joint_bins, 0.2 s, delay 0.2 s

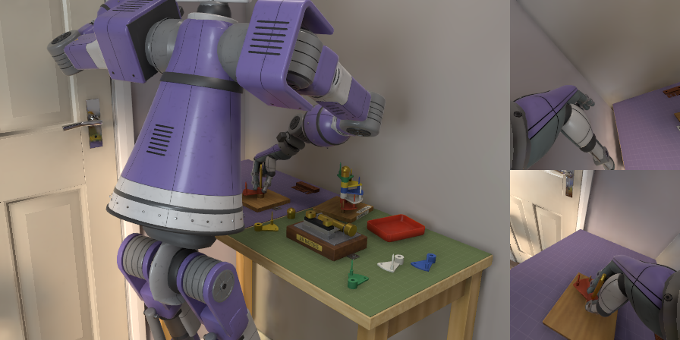R joints 76 12 -93 70 98 -43 -25, 405 118 845, -29 6 -95, 24 97 -2, 13, tips 15 28 125, 24 55 126, 6 58 126, -10 41 60. L joints 35 79 6 114 75 -85 23, 423 399 1178, 0 0 -100, -100 0 0, 96, tips 15 12 123, 21 -106 124, 4 -106 125, -13 -107 122. Torso joints 507. Base. Camera -916 -731 1420, 79 52 -32, 55 -83 1

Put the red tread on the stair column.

128 128 128 128 128 128 128 36 127 124 129 128 130 129 128 130 129 128 128 128 128 128 128 128 128 128 128 255 128 128 128 128 128 128 128 128 128 128 128 128 128 128 128 128
